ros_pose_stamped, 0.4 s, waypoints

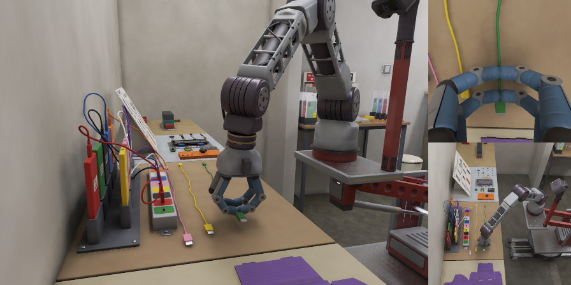R 820 386 24, 5 -9 -100, -100 0 -5, 0, tips 19 -5 131, 18 5 132, -18 8 130, -18 -8 130. Base. Camera 1008 977 310, -23 -95 -21, -97 23 0
pose: {position: {x: 0.8205, y: 0.3861, z: 0.0240}, orientation: {x: 0.705, y: -0.708, z: 0.047, w: 0.014}}
gripper: {position: 0.0000}
thumb: {thumb_x: 0.0187, thumb_y: -0.0054, thumb_z: 0.1314}
index: {index_x: 0.0184, index_y: 0.0055, index_z: 0.1316}
middle: {middle_x: -0.0184, middle_y: 0.0077, middle_z: 0.1302}
ring: {ring_x: -0.0184, ring_y: -0.0076, ring_z: 0.1302}
base: {forward: 0.0000, left: 0.0000, turn_left: 0.000}

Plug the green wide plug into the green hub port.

pose: {position: {x: 0.8423, y: 0.4972, z: 0.0726}, orientation: {x: 0.776, y: -0.606, z: 0.162, w: -0.056}}
thumb: {thumb_x: 0.0188, thumb_y: -0.0003, thumb_z: 0.1280}
index: {index_x: 0.0184, index_y: -0.0026, index_z: 0.1268}
middle: {middle_x: -0.0184, middle_y: 0.0021, middle_z: 0.1274}
ring: {ring_x: -0.0184, ring_y: -0.0021, ring_z: 0.1274}
base: {forward: 0.0000, left: -0.0001, turn_left: 0.000}
